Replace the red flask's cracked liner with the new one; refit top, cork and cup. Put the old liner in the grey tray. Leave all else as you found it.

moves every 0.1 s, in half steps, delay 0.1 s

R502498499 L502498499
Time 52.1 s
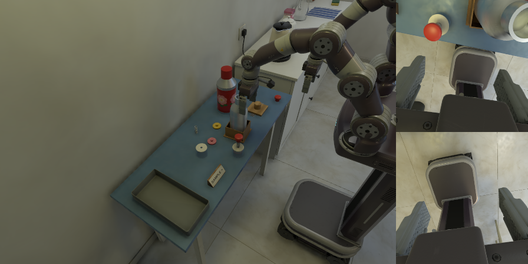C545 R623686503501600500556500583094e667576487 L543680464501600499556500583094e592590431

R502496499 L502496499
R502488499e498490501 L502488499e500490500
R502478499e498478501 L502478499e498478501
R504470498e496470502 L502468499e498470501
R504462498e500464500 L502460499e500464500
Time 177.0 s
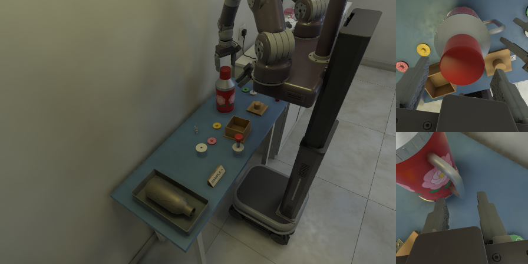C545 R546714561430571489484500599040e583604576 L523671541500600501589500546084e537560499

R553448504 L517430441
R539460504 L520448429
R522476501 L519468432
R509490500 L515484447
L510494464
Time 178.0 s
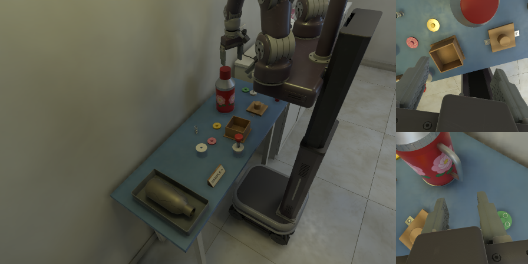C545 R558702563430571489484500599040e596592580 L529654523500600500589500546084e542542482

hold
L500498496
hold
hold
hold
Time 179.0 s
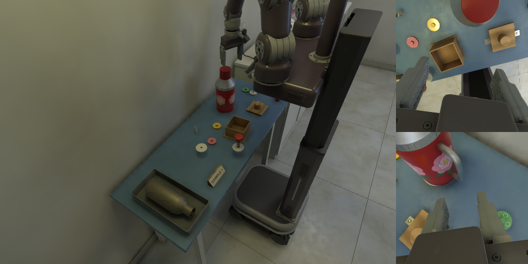C545 R558702563430571489484500599040e596592580 L529654522500600500589500546084e541542482

done
